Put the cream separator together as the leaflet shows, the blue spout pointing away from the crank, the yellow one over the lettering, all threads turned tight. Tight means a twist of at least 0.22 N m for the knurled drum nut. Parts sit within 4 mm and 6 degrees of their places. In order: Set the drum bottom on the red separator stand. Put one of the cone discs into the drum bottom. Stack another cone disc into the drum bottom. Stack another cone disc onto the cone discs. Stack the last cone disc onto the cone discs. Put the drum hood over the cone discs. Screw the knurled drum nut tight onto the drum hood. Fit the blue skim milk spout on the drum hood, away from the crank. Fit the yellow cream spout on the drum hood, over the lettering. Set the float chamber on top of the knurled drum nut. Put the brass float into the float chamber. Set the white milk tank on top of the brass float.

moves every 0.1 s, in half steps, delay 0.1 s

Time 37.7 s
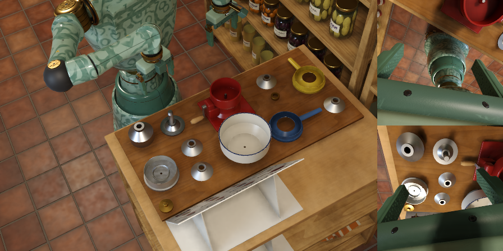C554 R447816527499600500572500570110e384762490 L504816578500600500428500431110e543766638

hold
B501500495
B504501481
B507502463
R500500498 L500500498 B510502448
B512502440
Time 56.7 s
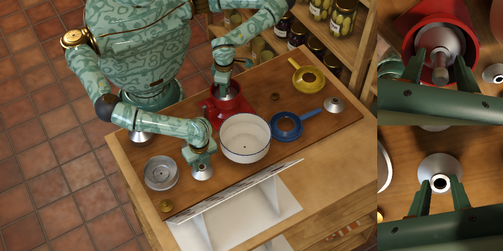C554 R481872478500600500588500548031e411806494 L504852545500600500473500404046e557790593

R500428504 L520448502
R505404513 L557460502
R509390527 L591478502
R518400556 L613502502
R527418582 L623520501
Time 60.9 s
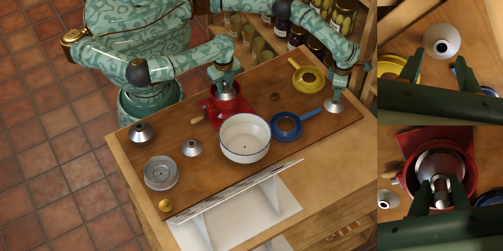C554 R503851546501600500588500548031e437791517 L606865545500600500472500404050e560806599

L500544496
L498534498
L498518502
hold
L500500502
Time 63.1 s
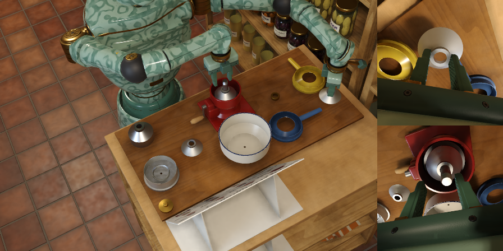C554 R498834543501600500594500535047e431782513 L595855544501600500473500404030e561802607

R398478453500540502500e418496426 L390434502
R390498447502544502500 L385444500
R388506448502548502504 L383450500
R386508450500548502500 L379452501500500502500e497468510
R384510450500548502500 L378454503
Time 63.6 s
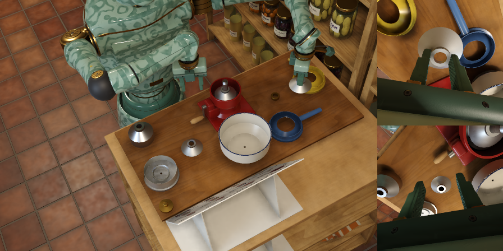C554 R469832529501600500600499494051e405783495 L564840544501600500473500404030e561794615

R384510448500548502500 L377456501
R386510448500544502500 L377458501
R388510448500540502500 L377460501
R392512451500536502500e380526491 L375462501
R416516463500526502500e405526498 L373466500500500502500
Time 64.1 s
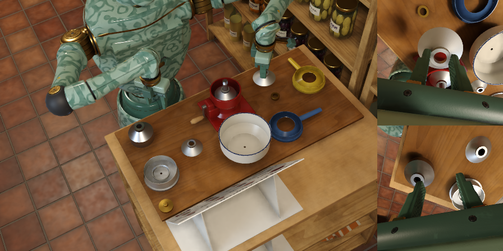C554 R439835515501600499590499456051e371789488 L532829544501600500473500404030e559784610

R443520476500516502500e436518503 L375474499
R471514489500508502500 L386494502
L400514503
R500500500 L436534501
R500500500 L470544499
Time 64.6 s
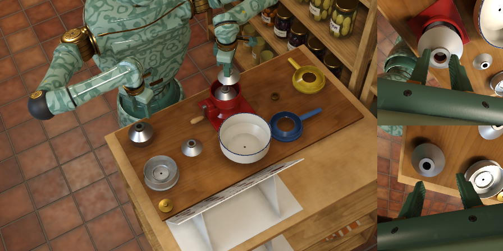C554 R431838512501600500586499449051e363791488 L506828545501600500473501404030e554776599

L490530501
hold
hold
hold
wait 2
R500500502
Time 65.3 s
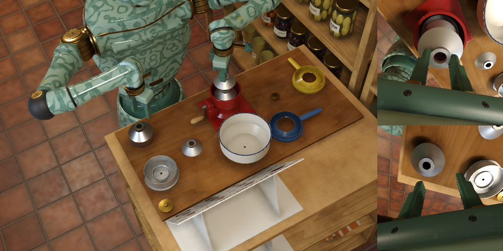C554 R431838512500600499586499449051e363791488 L504833545500600500473500404030e554778596

R502500500
hold
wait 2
L500514500
L502528502
L502532502
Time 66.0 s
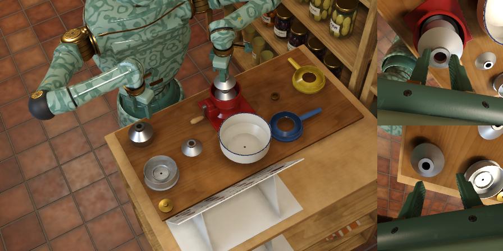C554 R431838512500600499586499449051e363791488 L504834545500600500473500404030e554779595

L500532500
L498538500
L498544502
L500538502
L500526502
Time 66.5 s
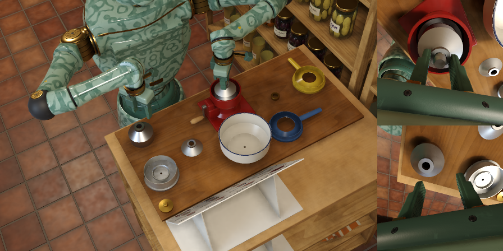C554 R431838512500600499586499449051e363791488 L504846545500600501473501404030e556786594

L500512500
hold
L500500500
hold
hold
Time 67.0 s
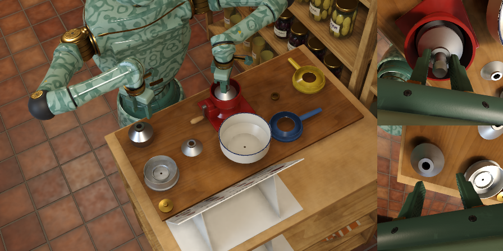C554 R431838512500600499586499449051e363791488 L504849545500600500473500404030e556787594

hold
L498500502
hold
L500500502
hold
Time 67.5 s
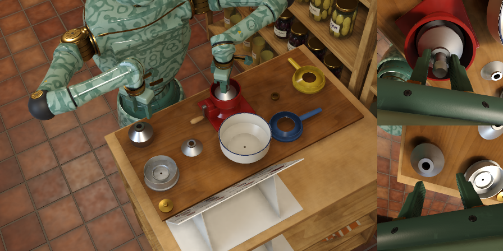C554 R431838512500600499586499449051e363791488 L504849545500600500473500404030e556787594

hold
R522510498 L500500502500500500516
R547524491
R571538484 L500500500
R588548478
R596556478500502500500
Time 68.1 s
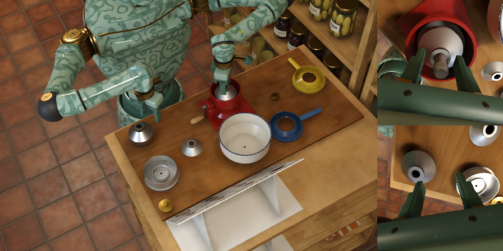C554 R441843510500600500586500449051e372793487 L504849545500600500473500404046e556787594

R598558477 L500498502
R594562478 L500488502
R586562481 L502478500
R563554485 L518472498500498500500
R537544492 L540472496500494500500
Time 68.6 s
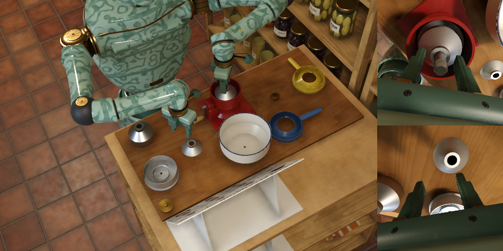C554 R466859504499600501586501448051e395802488 L504847545500600500473500404046e556786594

R516524496 L571476490500488500500
L601480487500482500500e515518549
R500500500 L618484489500476500500
L620488493500474498506
L619488505500472498500
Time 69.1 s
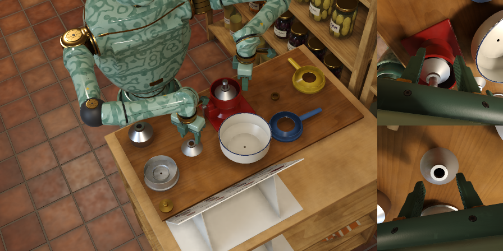C554 R471865502500600500586500448051e400805490 L526841542499600500486500401046e559788606

L619486521500472498500
L613486542500472498500
L605488561500474498500
L596488574500476498500
L587492577500478498500
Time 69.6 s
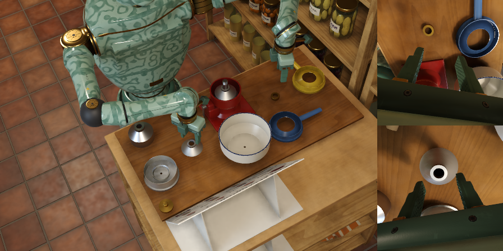C554 R471865502500600500586500448051e400805490 L560837552500600500514500401052e561793625

L565502565500484498500
L543508546502490498500
L523506524
hold
L500500500500500500500
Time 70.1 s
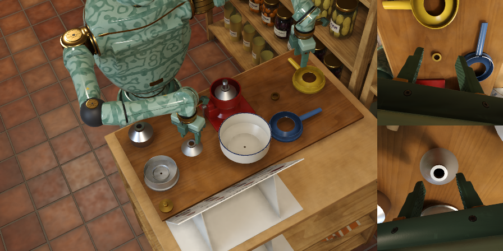C554 R471865502500600500586500448051e400805490 L573838564500600500524500403052e560796633

hold
hold
R498518504
R499536506500498500500
R498540504
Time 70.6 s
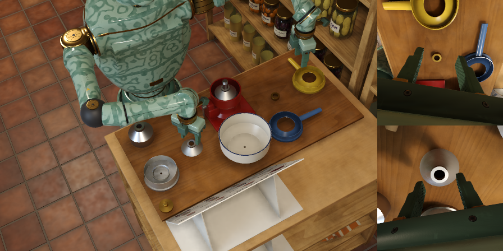C554 R471868503500600500586500448051e400806490 L573838564500600500524500403052e560796633

R500534502
R500520502 L498498502
hold
hold
R498498500500500500460
R498500500500500500460
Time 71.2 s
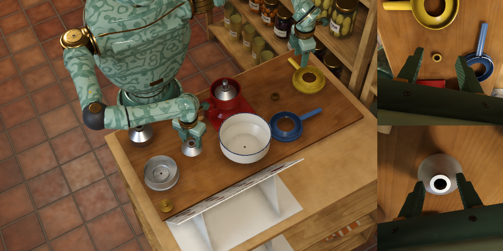C554 R471874503500600500586500449051e400811490 L573838564500600500524500403052e560796634

R498500500500500500460
R500500500500500500490
R500500500500500500490
R500500500500500500490
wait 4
R498490502
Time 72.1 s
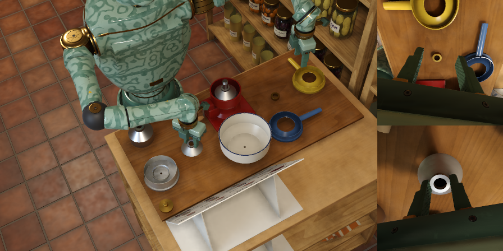C554 R471874503500600500586500449031e400810490 L573838564500600500524500403052e560796634

R498476502
R500454502
R504432504
R509410511e513452505
R516394522
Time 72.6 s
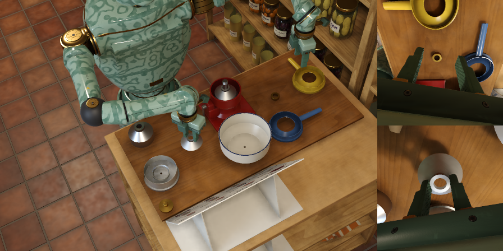C554 R472862504500600500586500449031e400805490 L573838564500600500524500403052e560796634

R524392536
R533398547
R544410558
R552422569
R559436578
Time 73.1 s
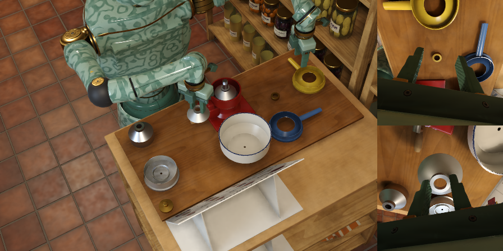C554 R481835516500600500586500449031e409788495 L573838564500600500524500403052e560796634

R564448586
R566462589500502498500e578482566
R566474589e572492569
R557498578
R547520563
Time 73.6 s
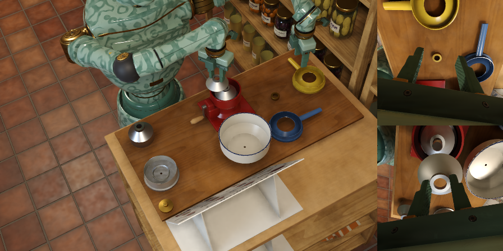C554 R498825539499600500586501448031e429780512 L573838564500600500524500403052e560796633

R528540537
R509546513
R500530500
R498508498500500500500
hold
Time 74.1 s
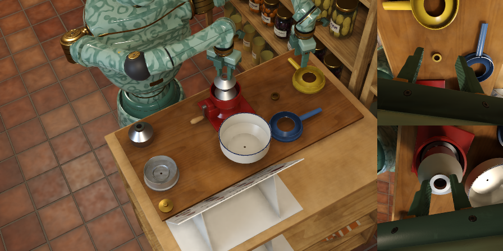C554 R503833546500600500586500448031e436785519 L573838564500600500524500403052e560796633

hold
R500518500
R498534500
R498542500
R498542500
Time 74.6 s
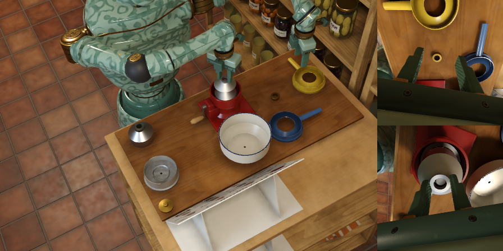C554 R503838546500600500586500448031e437788518 L573838564500600500524500403052e560796634

R498540500
R500534500
R500520500
hold
hold
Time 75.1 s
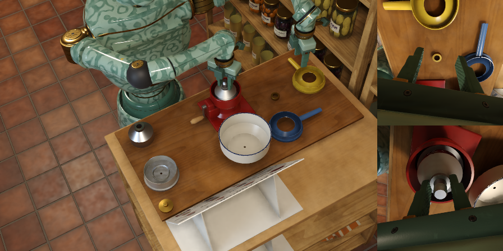C554 R503846546500600500586500448031e437793517 L573838564500600500524500403052e560796634

R498502500500500500515
hold
hold
hold
R500492502
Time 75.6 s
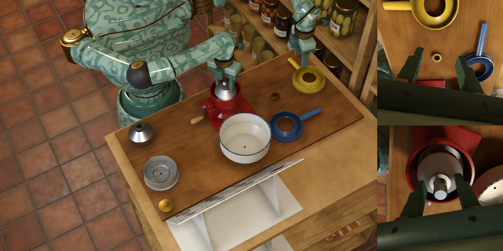C554 R503847546500600500586500448046e437794516 L573838564500600500524500403052e560796634

R500482502
R496466500
R490452497e492476497
R466448488e475478476
R431454473
